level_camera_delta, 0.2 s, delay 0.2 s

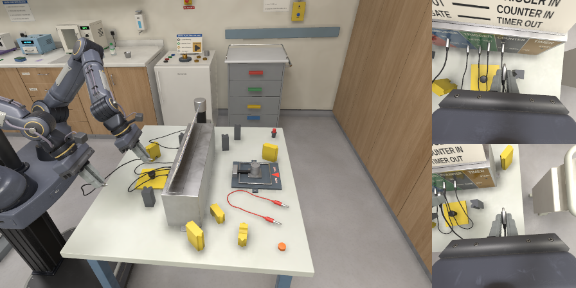R -381 514 564, 46 89 -4, -10 0 -100, 11. L -290 565 751, 45 89 -4, -9 0 -100, 11. Base. Camera 1574, -2 57 82, 100 4 0

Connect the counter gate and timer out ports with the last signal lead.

R500500499500500500490 L537568470500500499490 B500500500
